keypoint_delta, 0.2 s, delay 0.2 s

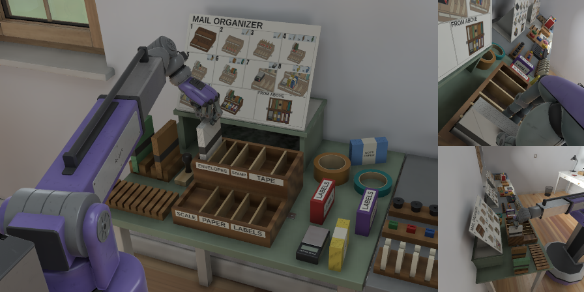R -86 818 1416, 1 100 2, 92 0 -40, 17, tips 15 31 122, 24 63 123, 7 63 123, -8 29 64, -17 31 56. Base. Camera 1822, -4 54 84, 100 7 0

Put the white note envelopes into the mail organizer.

R500498499494500504508500498t500496500i500505500m500504500r501500500l500500500 B500500500
